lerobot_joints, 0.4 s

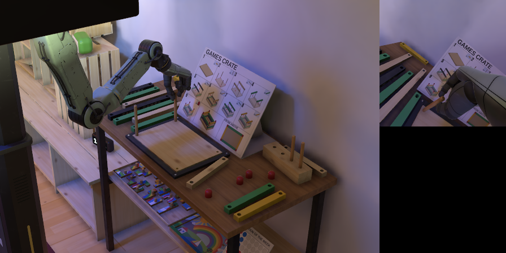R joints -13 11 105 -9 -80 13, 632 118 139, 0 0 -100, 100 -2 0, 6, tips 17 38 149, 24 72 151, 8 54 85, -14 51 75. Torso joints 745. Base. Camera -605 -1615 1289, 51 68 -52, 80 -60 0
{"j1.pos": -13.3, "j2.pos": 11.2, "j3.pos": 104.9, "j4.pos": -8.9, "j5.pos": -79.8, "j6.pos": 12.9, "grip.pos": 5, "thumb_x.pos": 16.8, "thumb_y.pos": 38.1, "thumb_z.pos": 149.1, "index_x.pos": 23.9, "index_y.pos": 72.4, "index_z.pos": 150.7, "middle_x.pos": 8.4, "middle_y.pos": 53.6, "middle_z.pos": 84.8, "ring_x.pos": -13.5, "ring_y.pos": 50.8, "ring_z.pos": 74.5, "t1.pos": 744.9, "forward.pos": 0.0, "left.pos": 0.0, "turn_left.pos": 0.0}

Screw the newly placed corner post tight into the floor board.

{"j1.pos": -13.3, "j2.pos": 11.2, "j3.pos": 104.9, "j4.pos": -8.9, "j5.pos": -79.8, "j6.pos": 12.9, "grip.pos": 0, "thumb_x.pos": 9.9, "thumb_y.pos": 49.4, "thumb_z.pos": 149.4, "index_x.pos": 31.6, "index_y.pos": 61.4, "index_z.pos": 149.9, "middle_x.pos": 8.4, "middle_y.pos": 53.5, "middle_z.pos": 84.8, "ring_x.pos": -13.5, "ring_y.pos": 50.8, "ring_z.pos": 73.8, "t1.pos": 744.9, "forward.pos": 0.0, "left.pos": 0.0, "turn_left.pos": 0.0}
